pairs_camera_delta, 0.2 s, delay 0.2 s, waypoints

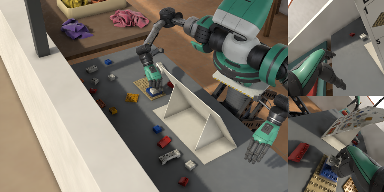R 67 -40 1871, 2 81 58, 51 49 -70, 12, tips 13 31 123, 15 70 124, 7 45 63, -10 43 56, -22 42 51. L 449 217 1390, 0 78 62, 72 -44 54, 96, tips 15 12 123, 21 -106 124, 4 -106 125, -13 -107 122, -28 -104 102. Base. Camera 1189, 0 -78 -63

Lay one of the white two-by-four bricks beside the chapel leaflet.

R: position x=+0 y=+1 z=+2 rotation rx=+0.0 ry=+0.0 rz=-0.1 grip=-12 thumb thumb_x=+3 thumb_y=+20 thumb_z=-8 index index_x=+4 index_y=-24 index_z=-9 middle middle_x=+0 middle_y=+0 middle_z=+0 ring ring_x=+0 ring_y=-1 ring_z=+0 little little_x=+0 little_y=+0 little_z=+0 | L: position x=+0 y=+0 z=+0 rotation rx=+0.4 ry=-0.1 rz=+0.1 | base forward=+0 left=+0 turn_left=+0.0
